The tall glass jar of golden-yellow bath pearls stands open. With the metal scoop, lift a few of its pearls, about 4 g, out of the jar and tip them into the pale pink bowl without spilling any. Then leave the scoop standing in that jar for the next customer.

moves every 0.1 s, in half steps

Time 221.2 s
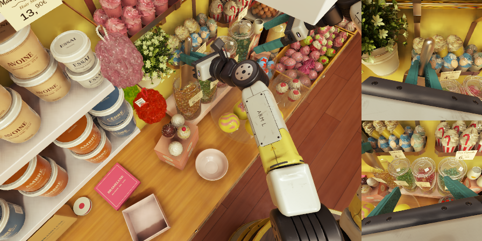C563 R560646401432567531541500591110e606599291 L495641383438536569578522559017e551622248

L524500503491512525500
L526502505491512525500
L524502505493512525500
L521500506493510523500
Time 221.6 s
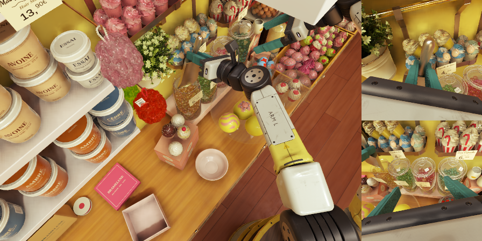C563 R560646401432567531541500591110e606599291 L500642385438528573577541549017e556620247

L503496508491496507500
L487494507491482489500
L478498498498480478500
L479496488509486475500
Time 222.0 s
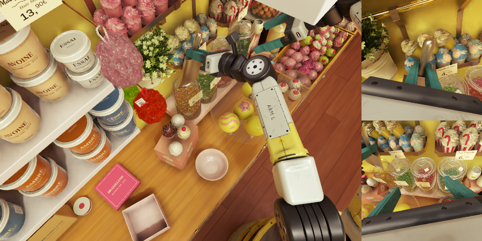C563 R559647401432567531541500591110e606599291 L498642387433535566574541553017e555629254

L480492480515490474500
L480490478517492474500
L480492478519492472500
L482492478519494474500
